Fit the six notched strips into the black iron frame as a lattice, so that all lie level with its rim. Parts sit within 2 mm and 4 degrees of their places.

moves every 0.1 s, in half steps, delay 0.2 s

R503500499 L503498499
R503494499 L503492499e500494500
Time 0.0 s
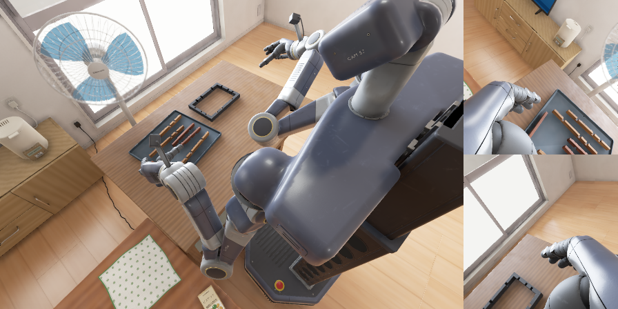C556 R529627450419557515525511596096t515488623i521606624m504606625r487607622l472604602e523634365 L444637347497550586593470521096t515512623i521394624m504394625r487393622l472396602e485675282

R503480499e500480500 L503478499e500480500
R503464499e499464502 L503464499e500466500
R504454500e498458504 L504456500e496458500
R504454500e498458504 L504454500e494456499
R502464501e501462498 L502462501e505462503
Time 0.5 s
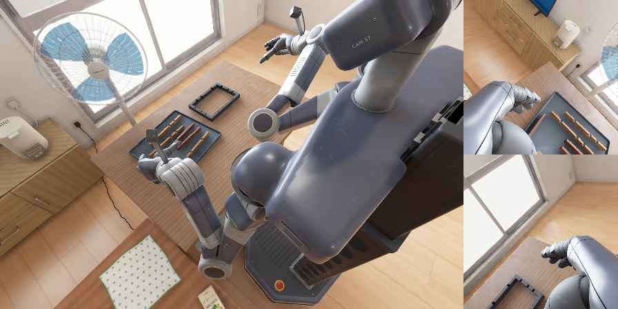C556 R529619450419557515525511596096t515488623i521606624m504606625r487607622l472604602e522627365 L444630347498550586593469521096t515512623i521394624m504394625r487393622l472396602e484668281

R502478501e502476496 L502478501e512478504
L503492499
hold
hold
hold
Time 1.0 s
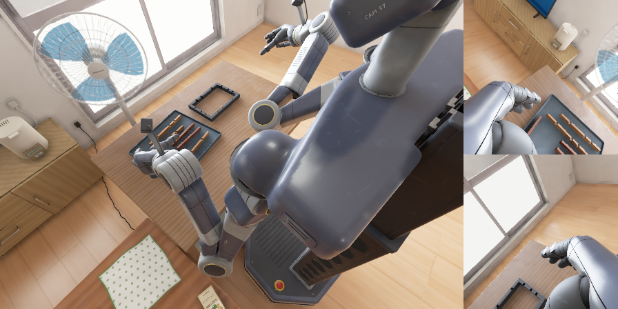C556 R529614450419557515525511596096t515488623i521606624m504606625r487607622l472604602e523621365 L444625347497550586593469521096t515512623i521394624m504394625r487393622l472396602e485663282

hold
B500499502
B500497507
B499495515
B498492524
B498488532
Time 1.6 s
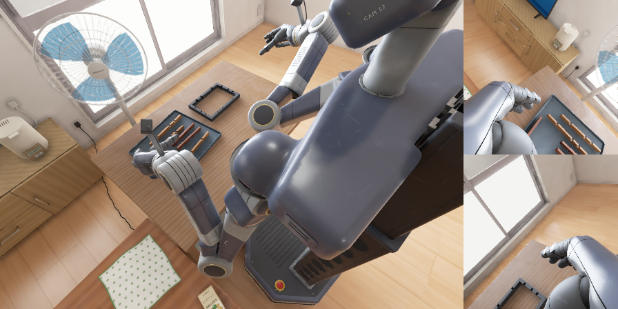C556 R527614450419557513524511596096t515488623i521606624m504606625r487607622l472604602e523621364 L444625346496550586593469522096t515512623i521394624m504394625r487393622l472396602e487663280

B498486539
B498484546
B498481553
B497478559
B497477564
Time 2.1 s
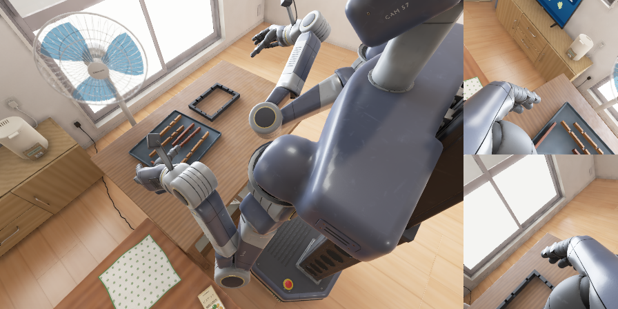C556 R515614447418557501510511599096t515488623i521606624m504606625r487607622l472604602e523621362 L448625332484550585588469535096t515512623i521394624m504394625r487393622l472396602e501663273

B497476568
B497474572
B497472576
B497472578
B497472580
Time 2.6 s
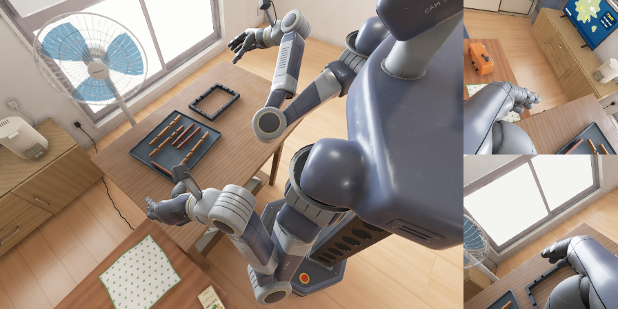C556 R495614437421557480483511598096t515488623i521606624m504606625r487607622l472604602e525621357 L460625309462550578576469557096t515512623i521394624m504394625r487393622l472396602e528663266

B497471581
B497471580
B497471579
B497472578
B497473575
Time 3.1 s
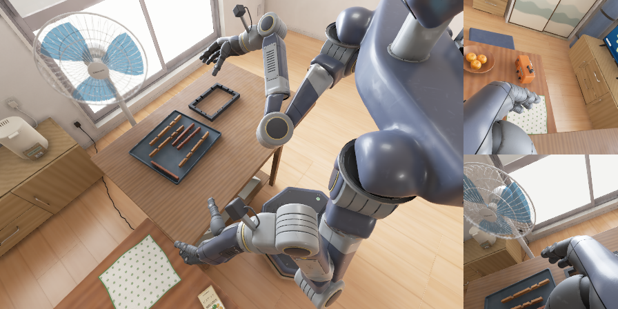C556 R475614420431557456454511588096t515488623i521606624m504606625r487607622l472604602e528621352 L481625287440550562555469578096t515512623i521394624m504394625r487393622l472396602e559663267

B497475571
B497476567
B497477563
B497479557
B498482551
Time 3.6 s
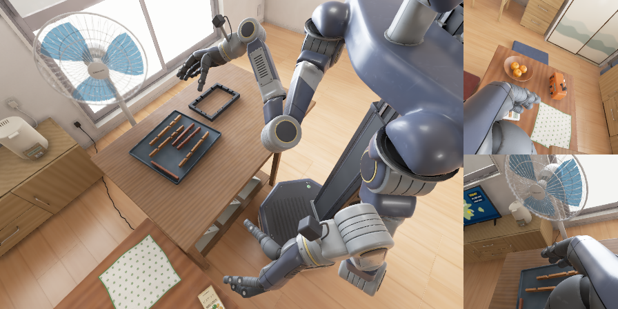C556 R462614400445557439431511572096t515488623i521606624m504606625r487607622l472604602e532621350 L505625274425550543531469590096t515512623i521394624m504394625r487393622l472396602e585663275

B498485544
B498487537
B498489530
B499492522
B499495514
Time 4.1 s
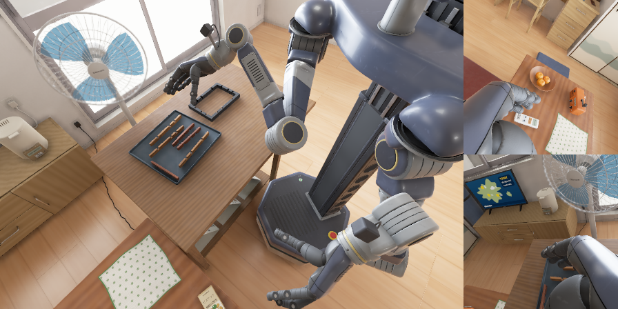C556 R457614385457557430420511559096t515488623i521606624m504606625r487607622l472604602e535621348 L522625269419550529515469594096t515512623i521394624m504394625r487393622l472396602e599663284

hold
hold
hold
hold
hold
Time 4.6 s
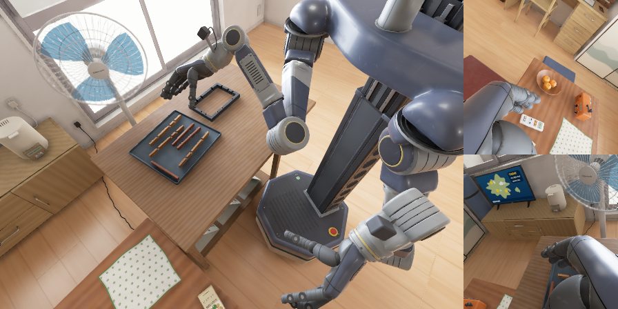C556 R457614382459557429418511556096t515488623i521606624m504606625r487607622l472604602e535621348 L525625268418550526512469594096t515512623i521394624m504394625r487393622l472396602e601663285

hold
Ri499500500m500495500r500499500
Ri497500500m500471496r500482501l500495503
Ri495500500m501446477r501452490l503467506
Ri495500500m502447460r502437461l507440489
Rm502468455r502455449l507442460
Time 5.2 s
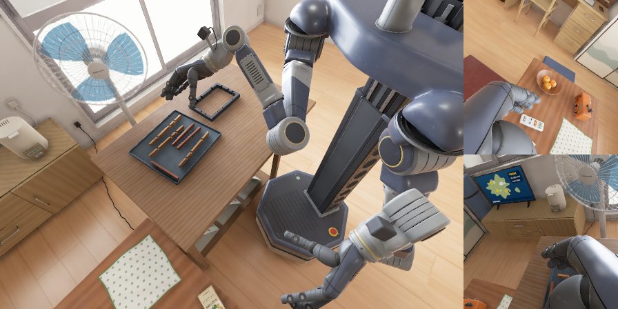C556 R457614382459557429418511556088t515488623i518605624m504576620r488585622l472595607e535621348 L525625268418550526512469594096t515512623i521394624m504394625r487393622l472396602e601663285

Rl502469454
Rm500499489r501498480l501494469
Rm500499496l501501491
Rr500500495l501501496
Rr500500498l501500498
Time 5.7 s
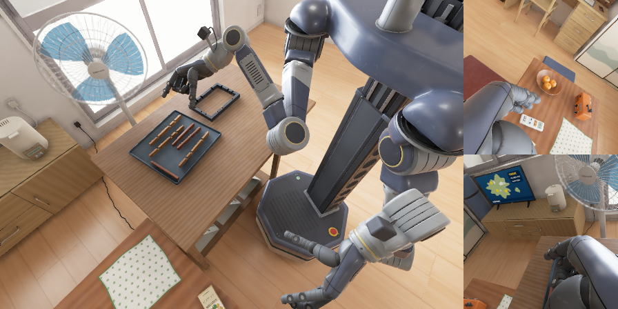C556 R457614382459557429418511556072t515488623i515605624m506544576r490540569l478539562e535621348 L525625268418550526512469594096t515512623i521394624m504394625r487393622l472396602e601663285

Rl500500498
Rl500500499
R501500503t500504501i500491502
R501506503500500504500t500512502i500483502
R502512505501500507500t500511501i500484501
R502522510505500512500t500513500i500489500
R501532512508500515500t500510500i500489500
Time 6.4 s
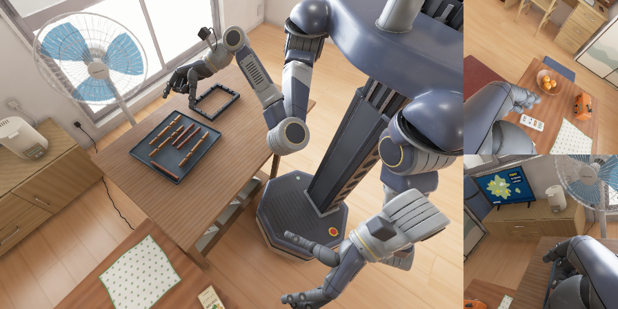C556 R457615382458557429418510556058t515495625i515593626m506543574r490540566l479539560e537623349 L525625268418550526512469594096t515512623i521394624m504394625r487393622l472396602e601663285

R500542513510500519500t500511500i500488500
R499550515512502520500t500512500i500489500
R499558515515504519500t500511500i500488500e575572541
R500564513516504517500t500510500i500488500e583564548
R500568513517504511500t500509500i500494500e579550548
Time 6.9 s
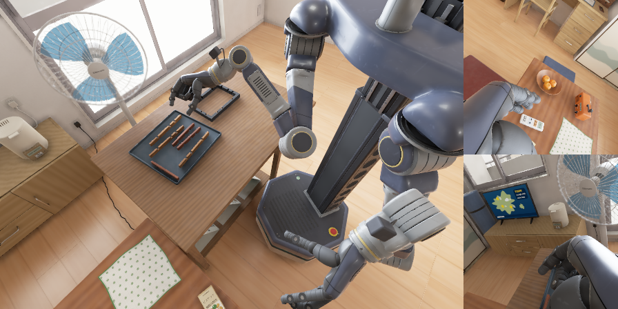C556 R456627386449556435418491556032t515512625i515576626m506543574r490540566l479539560e552641356 L525625268418550526512469594096t515512623i521394624m504394625r487393622l472396602e601663285

R499572515520506506500t500510500i500495500e567532539
R497576514523508499500t500500499e552514525
R495576513525508490500t500508498i501487497m500500499r500500498l500500499e533502510
R496576512527508482500t500503500i500499500m500501500r500500499l501500500e514490494
R496576512528508476500
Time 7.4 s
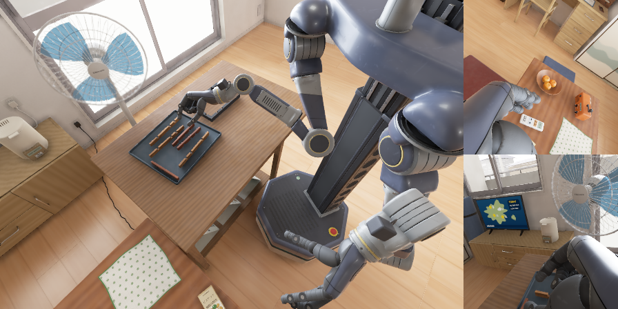C556 R455647389443565449421475557016t515523624i515565626m506543574r490540566l479539560e568650366 L526625268418550526512469594096t515512623i521394624m504394625r487393622l472396602e601663285

R494574511529506470500t500502501m500500501r500500501l500500501
R492572512532506465500
R492568512533504458500
R492562512532502456500
R492556512531502457500
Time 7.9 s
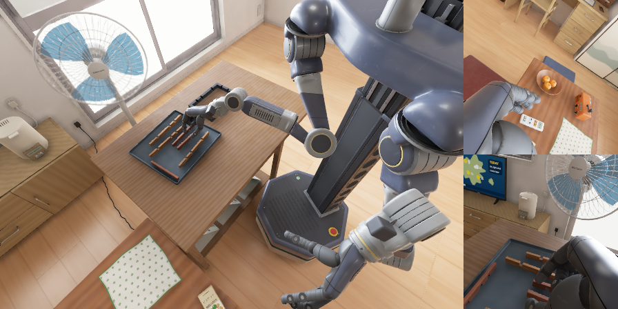C556 R454669393463589474419482555011t515528625i516565626m506544574r490540566l478539560e561642358 L525625268418550526512469594096t515512623i521394624m504394625r487393622l472396602e601663285

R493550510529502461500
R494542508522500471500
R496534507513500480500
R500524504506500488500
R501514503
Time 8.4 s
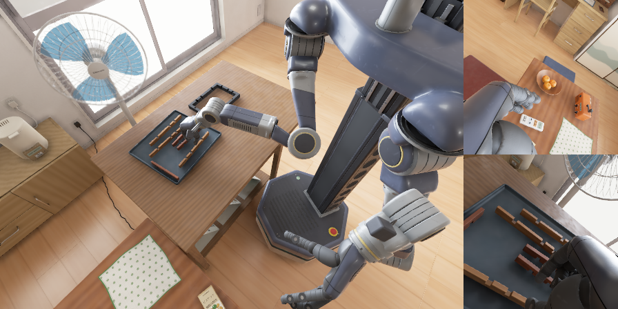C556 R452684396496600498415498553011t515529625i516565626m506543575r490540566l478539560e548638354 L525625268418550526512469594096t515512623i521394624m504394625r487393622l472396602e601663285

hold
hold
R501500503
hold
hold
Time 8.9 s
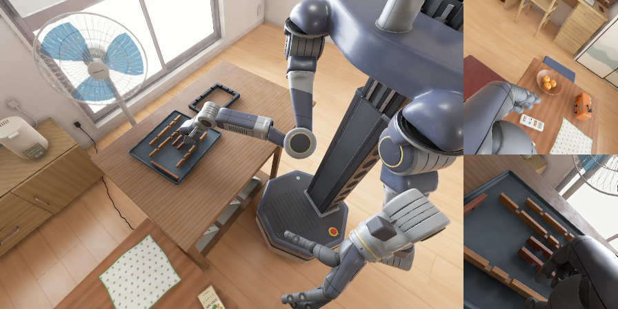C556 R453686396500600500415500553011t515529625i516565626m506543575r490540566l478539560e548638354 L526625268418550526512469594096t515512623i521394624m504394625r487393622l472396602e601663285

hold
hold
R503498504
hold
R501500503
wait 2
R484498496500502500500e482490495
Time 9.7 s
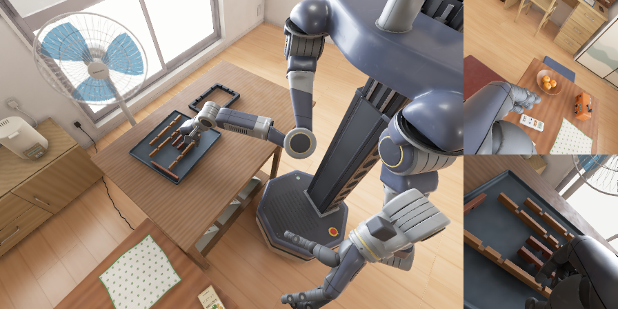C556 R453687396500600500415500553011t515529625i516565626m506543575r490540566l478539560e548638355 L525625268418550526512469594096t515512623i521394624m504394625r487393622l472396602e601663285

R464498491e466486496
R455500486500504500500e461488498
R459500488
R474498493
R494498499
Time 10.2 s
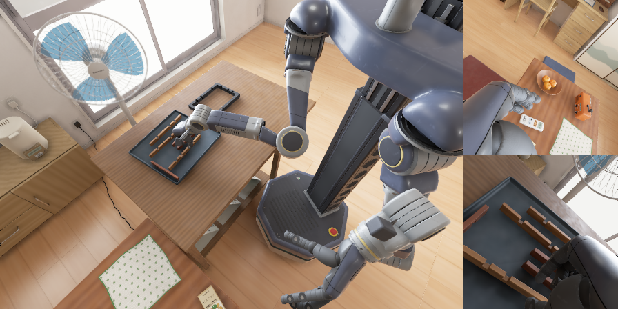C556 R444687394500600500417500555011t515529625i516565626m506543575r490540566l478539560e540636354 L525625268418550526512469594096t515512623i521394624m504394625r487393622l472396602e601663285

hold
hold
hold
hold
R500512500
R500524500
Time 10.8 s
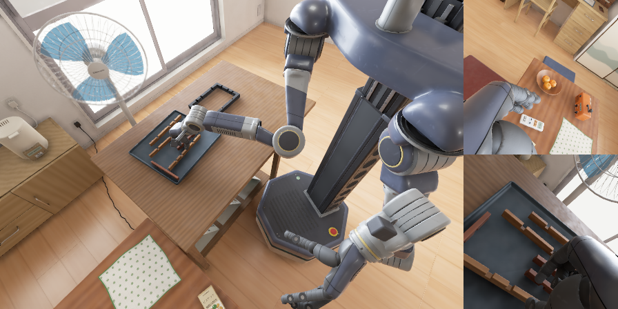C556 R443686393500600500417500555011t515529625i516565626m506543574r490540566l478539560e539635354 L526625268418550526512469594096t515512623i521394624m504394625r487393622l472396602e601663285

R500532500
R501534503
R501526503
R501514503
R501506503
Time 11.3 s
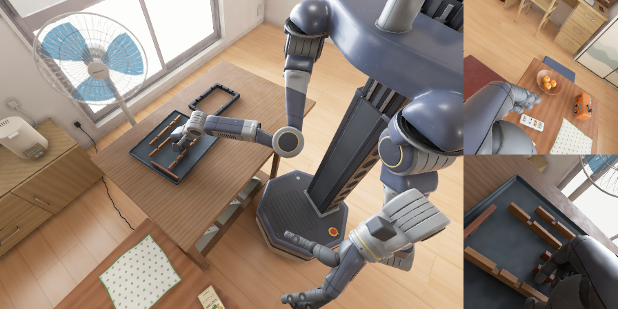C556 R443694393500600500417500555011t515529625i516565626m506543575r490540566l478539560e540639356 L525625268418550526512469594096t515512623i521394624m504394625r487393622l472396602e601663285

hold
hold
Rt500505500i500495500
Rt499506500i500494500
Ri500493500
Rt500505500i501493500
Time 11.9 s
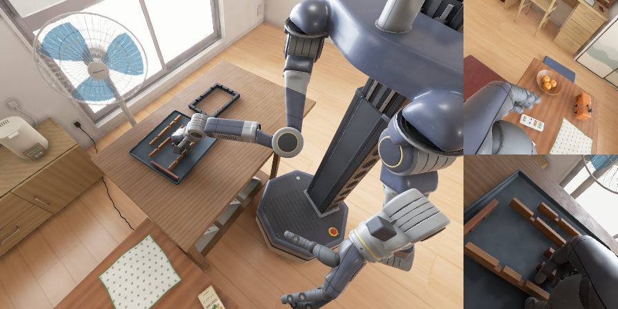C556 R443695393500600500417500555007t515531625i516563626m506543574r490540566l478539560e540640357 L525625268418550526512469594096t515512623i521394624m504394625r487393622l472396602e601663285

Rt500505500i501493500
Rt500505500i501493499
Rt501503499i501495498
Rt501506497i501493497m500500497r500500498l501500498
R502498501t501507497r500500497l501500497
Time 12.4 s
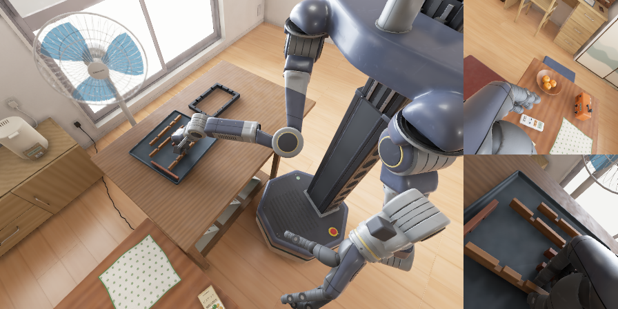C556 R443695393500600500417500555000t515536625i516555627m506543574r490540566l478539560e540639357 L525625268418550526512469594096t515512623i521394624m504394625r487393622l472396602e601663285

R502484501t501509498i501492498m500500497
R501464503t500508498m500500497r500500497l500500497
R501446503e492472485
R501440503t501507498m500500497r500500497l500500498e491468482
R501460503
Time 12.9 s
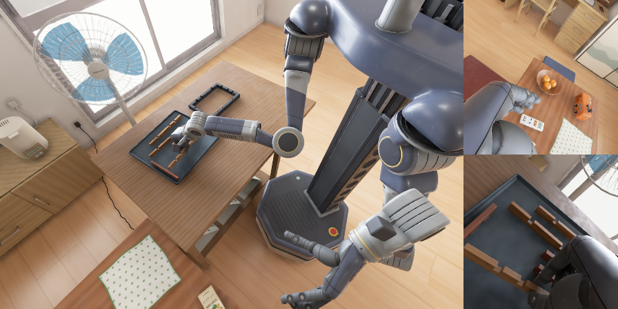C556 R443690393500600500417500555000t515536625i516555626m506543570r490540563l479539556e539636355 L525625268418550526512469594096t515512623i521394624m504394625r487393622l472396602e601663285

Rm500500497r500501498l500501498
hold
hold
R503498511m500501500r500501499
R507498526500502500500
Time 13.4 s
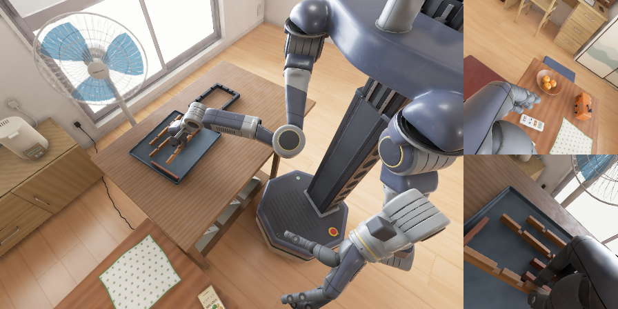C556 R443683393500600500417500555000t515536625i516555626m506544566r490541560l478540554e539634353 L525625268418550526512469594096t515512623i521394624m504394625r487393622l472396602e601663285

R515498557500504500500
R522498588499504502500
R529500610501506503500
R532500620502506501500e467518524
R531498624500506500500e456520529
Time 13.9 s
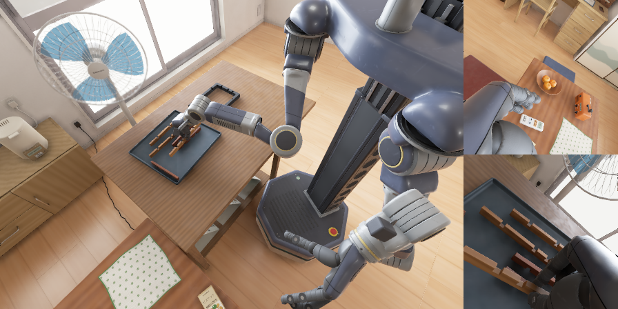C556 R446683408499600500418499558000t515536625i516555626m506544567r490541559l478540554e536637356 L525625268418550526512469594096t515512623i521394624m504394625r487393622l472396602e601663285

R531498624501506503500e451526538
R532500625501506503500
R533500623502506501500
R531500622502506501500
R531500622501506503500
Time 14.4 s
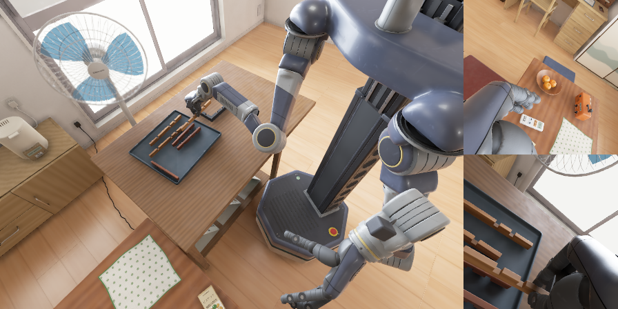C556 R455683442498600501422498563000t515536625i516555626m506544567r490541559l478540554e522645368 L525625268418550526512469594096t515512623i521394624m504394625r487393622l472396602e601663285

R532504618501506503500e445516571
R528508607502506501500
R520518578502506501500
R513526545
R508524520
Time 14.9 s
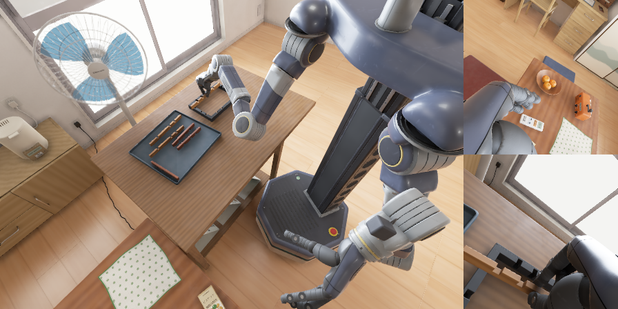C556 R464684473498600502426497567000t515536625i516555626m506544567r490541559l478540554e509650387 L525625269418550526512469595096t515512623i521394624m504394625r487393622l472396602e601663285

R503518506
R502510501
hold
hold
hold
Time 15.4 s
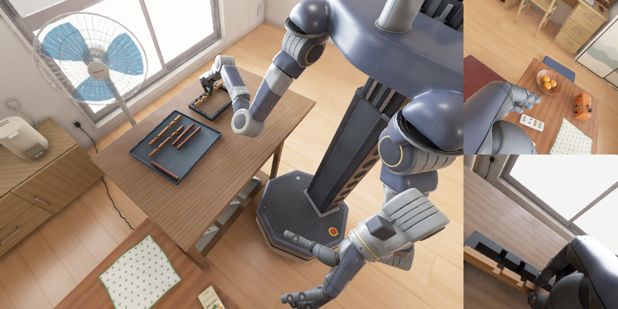C556 R465689477497600502426496567000t515536625i516555626m506544567r490541559l478540554e511652389 L525625269418550526512469595096t515512623i521394624m504394625r487393622l472396602e601663285

hold
hold
R501498498
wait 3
R501502498502502505500
R501504498504502509500
R503506499
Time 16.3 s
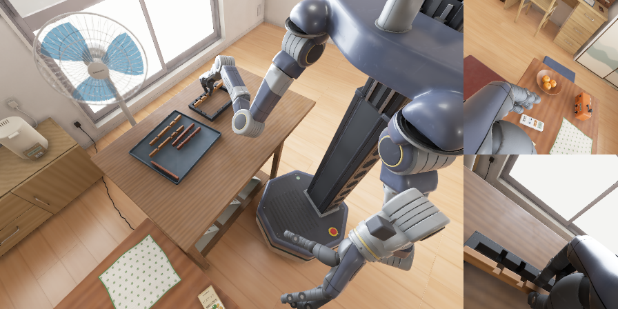C556 R464689477497600503426496567000t515536625i516555626m506544567r490541559l478540554e512652388 L525625269418550526512469595096t515512623i521394624m504394625r487393622l472396602e601663285

R503508499
R502512501
R502510501
R502506501
hold
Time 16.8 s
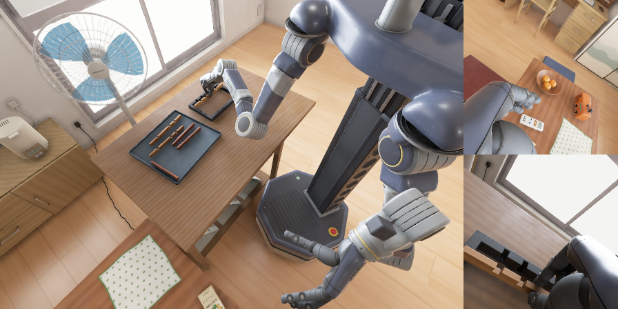C556 R464692477493600505427492568000t515536625i516555626m506544567r490541559l478540554e514653387 L525625269418550526512469595096t515512623i521394624m504394625r487393622l472396602e601663285

hold
hold
R502506501
R502512501
R502514501
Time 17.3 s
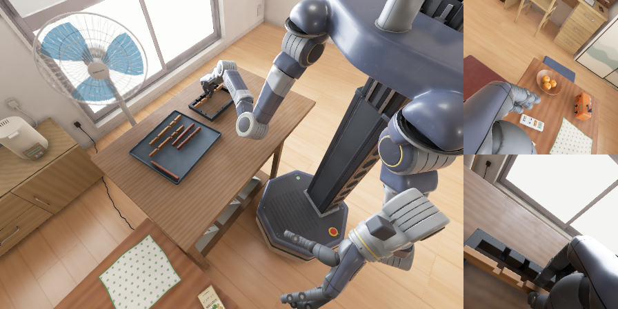C556 R464693477493600505427492568000t515536625i516555626m506544567r490541559l478540554e515654387 L525625269418550526512469595096t515512623i521394624m504394625r487393622l472396602e601663285

R502512501
R500508500
hold
hold
R502500501t502505499i501494498
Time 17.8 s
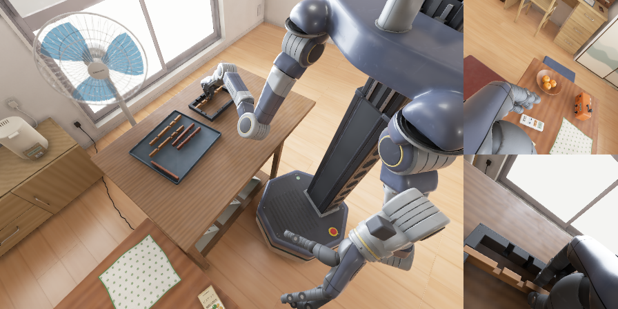C556 R464695477493600505427492568000t515536625i516555626m506544567r490541559l478540554e516654387 L525625268418550526512469595096t515512623i521394624m504394625r487393622l472396602e601663285

Rt500502500i500498500
Rt500499500i500501500
Rt500498500i500502500
Rt500497500i500503500
Rt500496500i499504500
Rt500495499i499508499m500499503r500500502l500500502
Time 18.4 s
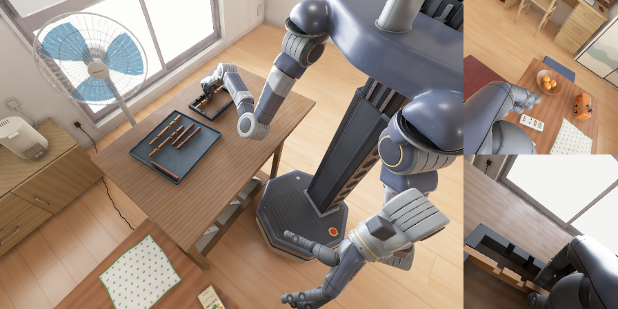C556 R464695477493600505427492568001t515534625i516557626m506544567r490541559l478540554e516655387 L525625269418550526512469595096t515512623i521394624m504394625r487393622l472396602e601663285

Rt500498499i499506499m500498504r500500503
Ri500504499m500499504r500500504
Ri500501500m500499503l500500502
R502496501m500500502
R502484501m500500502r500500502l500500502e491492495
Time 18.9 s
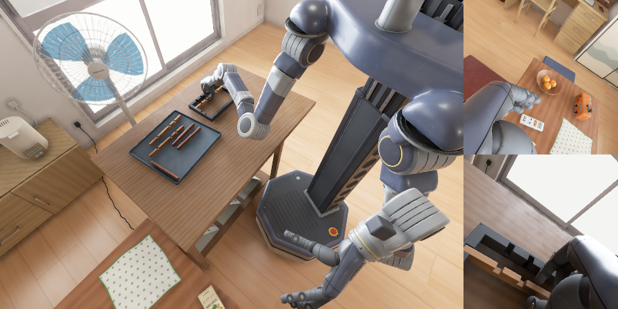C556 R464695477493600505427492568008t514531624i515563625m506543571r490541562l478540555e516655387 L525625269418550526512469595096t515512623i521394624m504394625r487393622l472396602e601663285

R500466500502500501500i500499500m500501502e485486494
R500448500503500504500l500500502
R498436495503500506500r500499501
R483444476507498513500
R463460454510496523500r500499501l501499501
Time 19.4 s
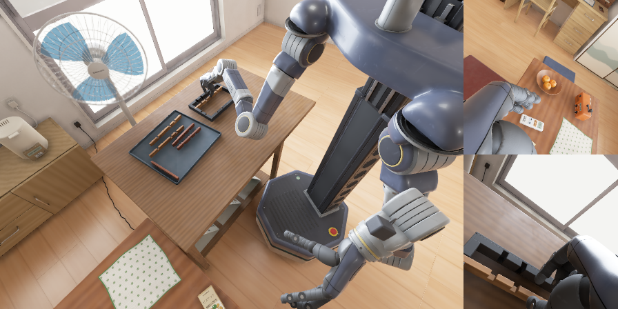C556 R464686477491599506427489568008t514531624i515563626m506544574r490541565l478540558e513652386 L525625269418550526512469595096t515512623i521394624m504394625r487393622l472396602e601663285

R443480432511494531500e557498442
R428494413511494531500e558490440
R418500406503492524500e538480448
R416502405497490514500e504464457
R413502408490492497500
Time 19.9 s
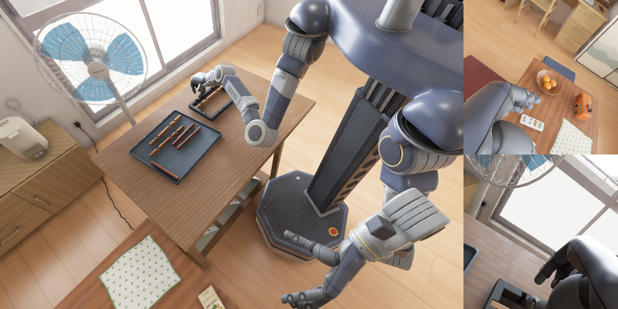C556 R448679459468594514429467562008t514531624i516563626m506544574r490540566l479539560e525649372 L525625268418550526512469595096t515512623i521394624m504394625r487393622l472396602e601663285

R410500408488492480500
R413500412489490469500e419392478
R418502419490490463500e432420501
R438512441494494463500e444454521
R461526466498498470500e457476527
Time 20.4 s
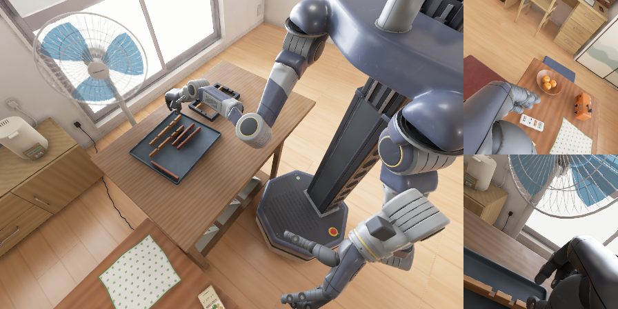C556 R424680433481598502420483558008t514531624i516563626m506544574r490540566l479539560e508626365 L525625268418550526512469594096t515512623i521394624m504394625r487393622l472396602e601663285

R481528484498498481500
R497524496
R504514502
hold
hold
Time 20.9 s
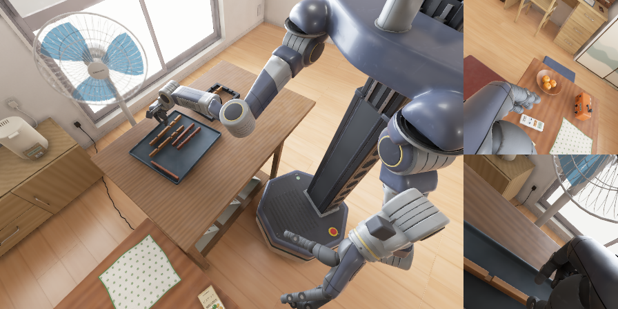C556 R417686426500600500418500557008t514531624i516563626m506544574r490540566l479539560e503624369 L525625269418550526512469595096t515512623i521394624m504394625r487393622l472396602e601663285

hold
R501512498
R502524496
R501530498
R502532501
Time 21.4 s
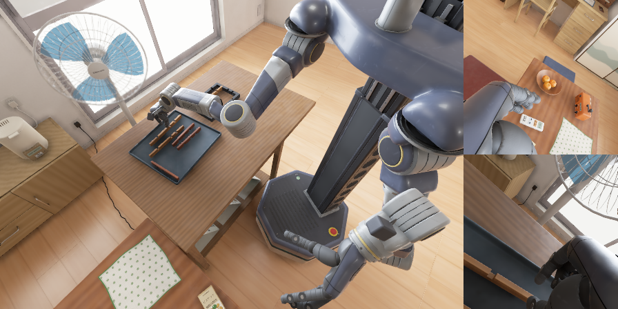C556 R417689425500600500417500556008t514531624i516563626m506544574r490540566l479539560e503626369 L525625268418550526512469595096t515512623i521394624m504394625r487393622l472396602e601663285

R504526502
R501514503
R501506503
hold
hold
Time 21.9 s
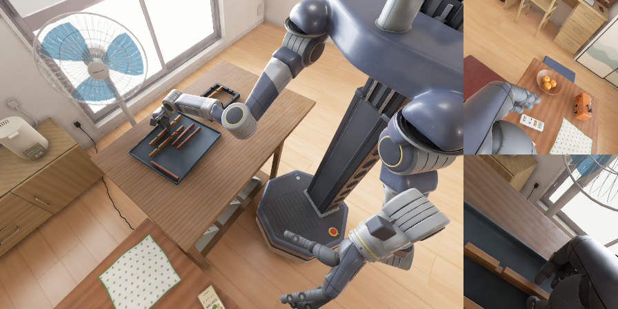C556 R417695425500600500417500556008t514531624i516563626m506544574r490540566l479539560e504629371 L525625268418550526512469595096t515512623i521394624m504394625r487393622l472396602e601663285

Rt500503500i500496500
Ri500495500
Rt500504500i500495500
Rt501503500i501494500
Rt501503500i501494500
Rt500503501i501494500
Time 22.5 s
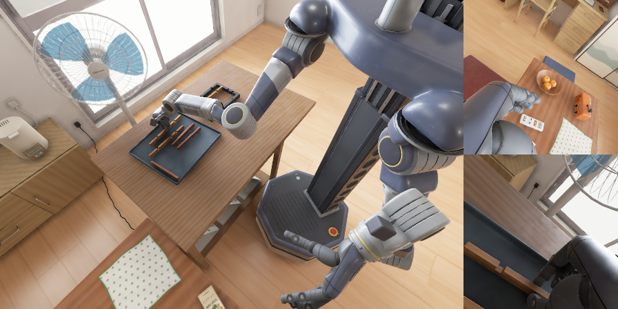C556 R417695425500600500417500556001t515535624i516557626m506544574r490540566l479539560e504629371 L525625268418550526512469595096t515512623i521394624m504394625r487393622l472396602e601663285

Rt500501500i500497499
Rt501505498i501494497m500500498r500501498l500500498
R502498501m500500497r500500497
R502484501t501509498i501492498m500500497l501500497
R502464501m500500497r500500497e497478489
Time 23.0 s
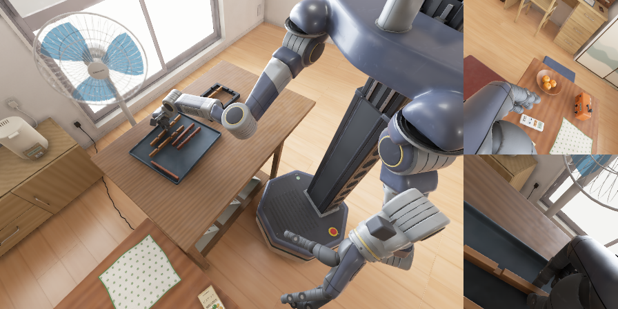C556 R417695425500600500417500557000t515535624i516554625m506544572r490541564l479539558e504629371 L525625268418550526512469595096t515512623i521394624m504394625r487393622l472396602e601663285

R502446501t500507498m500500497r500500497l501500498e493470487
R502440501m500500497l500500498e495470488
R502460501
R502486501t501507498m500500498r499501498l500501499
hold
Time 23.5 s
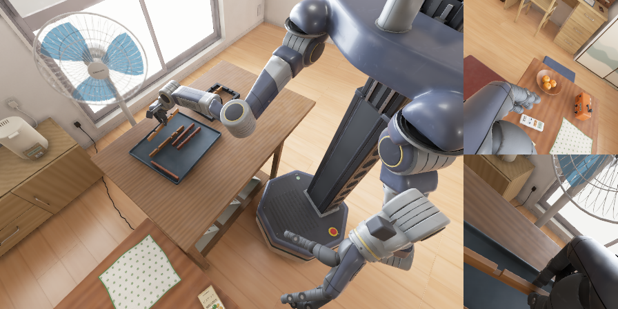C556 R417683425500600500418500557000t515535624i516554626m506544568r491540561l479539555e503623368 L525625268418550526512469594096t515512623i521394624m504394625r487393622l472396602e601663285

hold
R504498505500504500500
R510498507500514500500
R522498514500532500500
R534498522500548500500
R542498528500560500500
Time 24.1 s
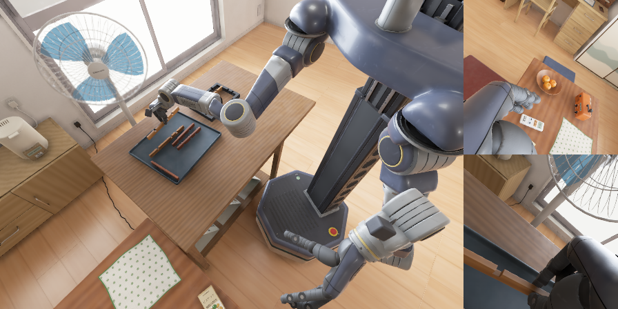C556 R418683426500600500422500563000t515535624i516554626m506544567r490541559l479540554e504623367 L525625268418550526512469595096t515512623i521394624m504394625r487393622l472396602e601663285

R545498530502568501500
R547498531502570501500e497508505
R547498531501570498500e488498510
R547500531501570498500
R547500531501570498500
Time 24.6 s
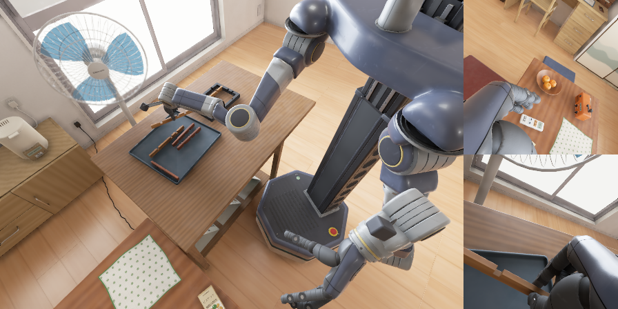C556 R430682434499600501472499596000t515535624i516554626m506544567r490541559l479540554e505626367 L525625268418550526512469595096t515512623i521394624m504394625r487393622l472396602e601663285

R549500532500570500500
R547500531500570500500e467488530
R547500531501570498500e462482534
R547500531499570497500e461484541
R547500531498570499500e462486543
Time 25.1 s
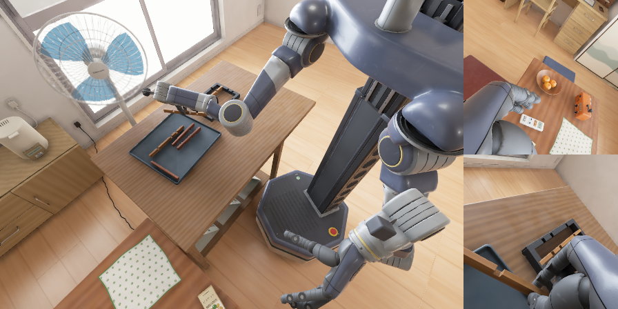C556 R443682442500600502539498592000t515535624i516554626m506544567r490541559l479540554e498625375 L525625268418550526512469594096t515512623i521394624m504394625r487393622l472396602e601663285

R546500533500570500500e465486545
R545498530501570498500e465486550
R545498530499570497500e468484553
R547500531500568500500e470488554
R547500531500568500500e472484553
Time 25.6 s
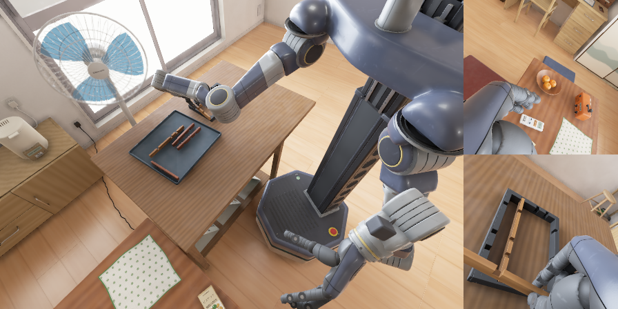C556 R456683450502600501588497547000t515535624i516554626m506544567r490541559l479540554e489621387 L525625269418550526512469595096t515512623i521394624m504394625r487393622l472396602e601663285

R547500531498570499500
R547498531499570497500
R547498531501568498500e477472558
R547500531500568500500e479462559
R546502528500566500500e481462562
